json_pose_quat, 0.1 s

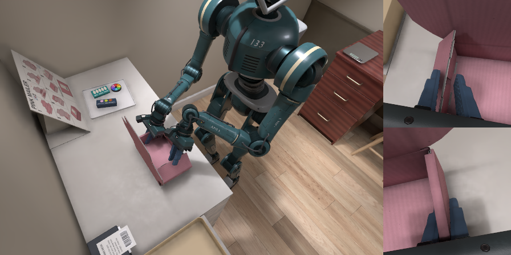R 508 -115 22, 48 -4 -88, -5 -100 1, 9. L 495 94 130, 56 26 -79, -5 -94 -34, 22. Base. Camera 737 460 977, -39 -44 -81, -79 61 5
{"right": {"position": [0.508, -0.115, 0.022], "rotation": [0.012, 0.968, -0.023, 0.248], "gripper": 0.009}, "left": {"position": [0.495, 0.094, 0.130], "rotation": [0.158, -0.943, 0.074, -0.282], "gripper": 0.022}, "base": [0.000, 0.000, 0.000]}

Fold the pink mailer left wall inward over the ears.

{"right": {"position": [0.508, -0.116, 0.015], "rotation": [0.019, 0.966, -0.026, 0.256], "gripper": 0.007}, "left": {"position": [0.498, 0.110, 0.157], "rotation": [0.109, -0.957, 0.060, -0.261], "gripper": 0.062}}
